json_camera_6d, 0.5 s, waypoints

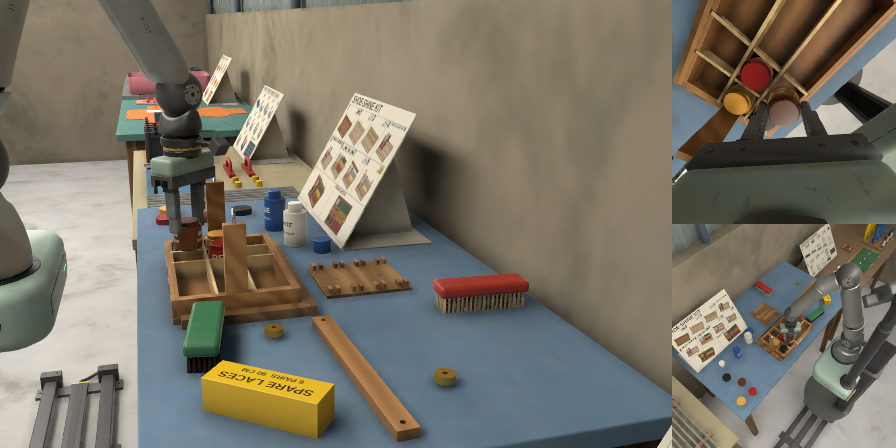R -259 -2 1215, 0 96 28, -50 24 -83, 48. Base. Camera 441, 0 -96 -28
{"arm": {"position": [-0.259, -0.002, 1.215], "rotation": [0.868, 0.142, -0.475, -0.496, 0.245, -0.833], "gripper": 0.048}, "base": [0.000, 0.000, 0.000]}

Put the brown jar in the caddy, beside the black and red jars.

{"arm": {"position": [-0.261, 0.034, 1.226], "rotation": [0.868, 0.135, -0.478, -0.496, 0.242, -0.834], "gripper": 0.038}, "base": [0.000, 0.000, 0.000]}
